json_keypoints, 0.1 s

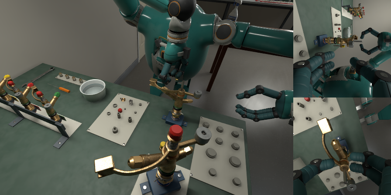R 436 94 214, -3 2 -100, -94 33 4, 26, tips 0 -22 129, 12 21 130, -12 21 131. L 450 332 200, -3 -94 -34, -9 -34 94, 30, tips 0 24 145, 12 -23 146, -12 -23 146. Base. Camera 881 174 537, -67 -27 -69, -39 92 2
{"right": {"points": [440.1, 91.5, 333.7, 457.7, 86.8, 212.9, 414.4, 101.8, 214.7], "thumb": [0.0, -22.1, 129.1], "index": [11.5, 21.0, 130.3], "middle": [-11.5, 20.8, 131.0]}, "left": {"points": [453.8, 444.5, 241.0, 447.8, 323.3, 223.5, 452.5, 340.3, 176.5], "thumb": [0.0, 24.3, 145.5], "index": [11.5, -22.8, 146.4], "middle": [-11.5, -23.0, 146.3]}, "base": [0.0, 0.0, 0.000]}

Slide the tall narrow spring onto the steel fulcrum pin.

{"right": {"points": [428.2, 38.6, 328.2, 445.1, 29.9, 207.5, 404.6, 52.0, 209.0], "thumb": [0.0, -21.6, 129.2], "index": [11.5, 21.2, 130.3], "middle": [-11.5, 20.9, 131.0]}, "left": {"points": [453.8, 444.6, 241.0, 447.7, 323.3, 223.5, 452.5, 340.4, 176.2], "thumb": [0.0, 24.1, 145.4], "index": [11.5, -22.9, 146.4], "middle": [-11.5, -22.9, 146.3]}}
